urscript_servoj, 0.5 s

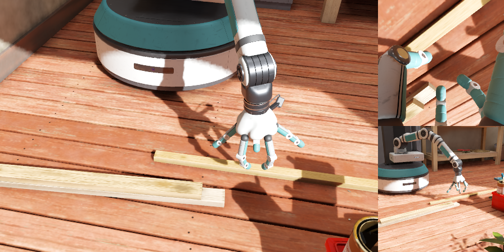R joints -30 68 64 9 43 21, 643 367 98, 2 14 -99, 100 3 3, 56, tips 0 -36 147, 113 -37 129, 21 29 147, -21 29 147, -109 -35 133. Torso joints 33. Camera 1383 311 753, -78 -13 -62, -19 98 3
servoj([-0.5215, 1.1921, 1.1221, 0.1608, 0.7449, 0.3718])
rq_move(165)
set_thumb([0.000, -0.036, 0.147])
set_index([0.113, -0.037, 0.129])
set_middle([0.021, 0.029, 0.147])
set_ring([-0.021, 0.029, 0.147])
set_little([-0.109, -0.035, 0.133])
set_torso([0.033])

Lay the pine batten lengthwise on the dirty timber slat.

servoj([-0.6790, 1.3111, 0.9004, 0.1823, 0.7941, 0.5354])
rq_move(164)
set_index([0.112, -0.037, 0.129])
set_ring([-0.022, 0.029, 0.147])
set_little([-0.113, -0.036, 0.129])
